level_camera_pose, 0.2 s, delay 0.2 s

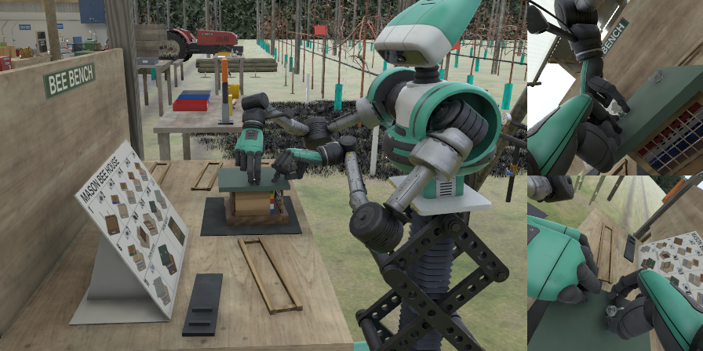R -21 412 1275, 0 100 0, -11 0 -99, 28, tips 15 25 125, 24 68 125, 6 68 126, -10 40 66, -21 39 59. L 39 421 1279, -62 74 -25, 77 64 -1, 0, tips 21 -44 80, 17 -51 125, 6 -44 75, -10 -40 66, -23 -38 60. Base. Camera 547, 0 30 95, 100 0 0
R495603569500600500489500401028t500500500i500500500m500500500r500500500l500500500 L510605570438574475577564499000t500500500i500500500m500500500r500500500l500500500 B500500500

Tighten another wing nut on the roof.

R495603569500600500489500401018t500506500i500495500m500494500l499500500 L510607569439575475578563498000i501505498
